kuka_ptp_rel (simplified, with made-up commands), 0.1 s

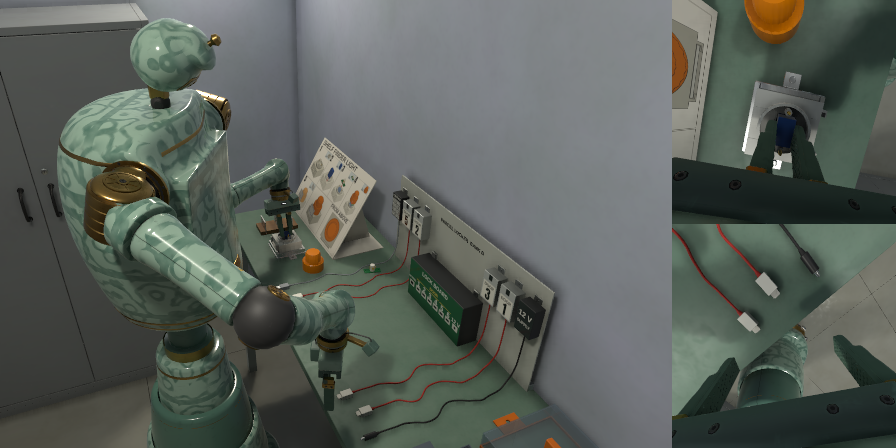R joints 75 31 -117 97 -131 68 -122, 381 -156 897, 0 0 -100, 0 -100 0, 110. L joints -13 13 57 92 76 -123 -72, 161 528 863, 14 -22 -97, -88 -47 -2, 18. Torso joints 483. Base. Camera 450 -973 1780, -7 86 -50, 100 9 1

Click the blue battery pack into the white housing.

R: PTP_REL {A1 0.02, A2 -0.13, A3 0.01, A4 -0.06, A5 0.02, A6 0.08, A7 0.01}
L: PTP_REL {A1 0.18, A2 0.26, A3 -0.01, A4 -0.67, A5 -0.22, A6 0.37, A7 -0.42}
L: GRIP(0.4)
